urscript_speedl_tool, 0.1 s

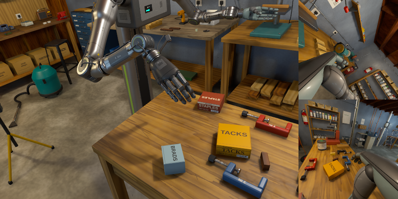R 82 444 736, 45 89 0, 25 -12 -96, 114, tips 18 -32 136, 25 143 136, 5 143 137, -15 144 132, -34 141 108. L 727 370 1464, 37 -2 -93, -93 -8 -37, 114, tips 18 13 147, 25 -124 148, 5 -124 149, -15 -125 145, -33 -123 122. Camera 655, -7 54 84, 99 13 0

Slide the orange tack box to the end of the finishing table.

speedl(in_tool([0.039, 0.071, 0.125, -0.29, 0.41, 0.49]), a=5) # right
rq_move(0) # right
set_thumb([0.000, 0.000, 0.000]) # right
set_index([0.000, 0.000, 0.000]) # right
set_middle([0.000, 0.000, 0.000]) # right
set_ring([0.000, 0.000, 0.000]) # right
set_little([0.000, 0.000, 0.000]) # right
speedl(in_tool([0.000, 0.000, 0.000, 0.00, 0.00, 0.00]), a=5) # left
rq_move(0) # left
set_thumb([0.000, 0.000, 0.000]) # left
set_index([0.000, 0.000, 0.000]) # left
set_middle([0.000, 0.000, 0.000]) # left
set_ring([0.000, 0.000, 0.000]) # left
set_little([0.000, 0.000, 0.000]) # left
